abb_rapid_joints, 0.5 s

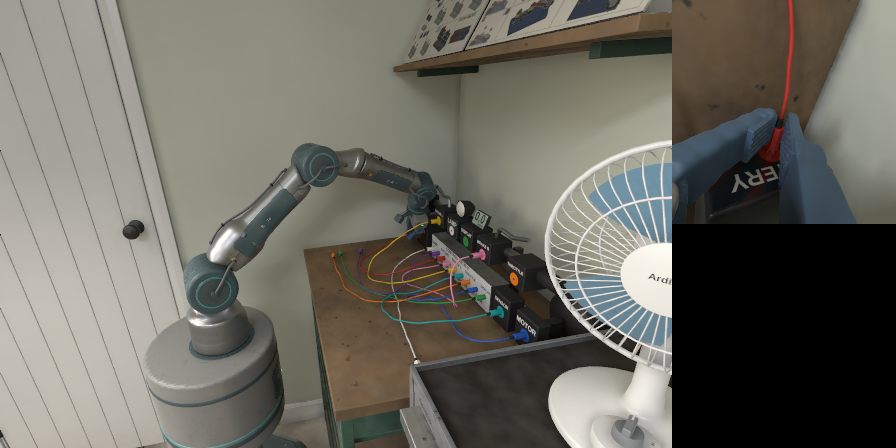R joints -18 45 70 36 57 -2, 682 336 46, 3 53 -84, -3 85 53, 10. Torso joints 59. Base. Camera 268 -860 568, 11 93 -35, 99 -14 -7
MoveAbsJ [-17.6,45.2,70.2,36.4,57.4,-1.6], vmax, fine, tool0;
g_MoveTo 10.3;
Set_torso [59.2];
Set_base [0.0,0.0,0.0];

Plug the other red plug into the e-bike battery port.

MoveAbsJ [-17.2,47.5,65.7,35.7,59.2,-0.5], vmax, fine, tool0;
g_MoveTo 5.7;
